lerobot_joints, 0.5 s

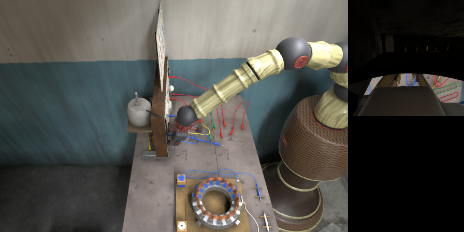R joints -14 39 26 60 -28 49 29, 803 94 83, 23 -30 -93, 1 -95 31, 23. Torso joints 229. Base. Camera 763 782 984, 3 -68 -73, -100 -1 -3
{"j1.pos": -14.0, "j2.pos": 39.3, "j3.pos": 26.1, "j4.pos": 59.6, "j5.pos": -27.6, "j6.pos": 48.9, "j7.pos": 28.5, "grip.pos": 17, "t1.pos": 229.1, "forward.pos": 0.0, "left.pos": 0.0, "turn_left.pos": 0.0}

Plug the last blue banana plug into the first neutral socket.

{"j1.pos": -14.6, "j2.pos": 36.1, "j3.pos": 26.9, "j4.pos": 62.2, "j5.pos": -27.2, "j6.pos": 48.1, "j7.pos": 27.6, "grip.pos": 17, "t1.pos": 229.1, "forward.pos": -0.1, "left.pos": 0.0, "turn_left.pos": 0.0}
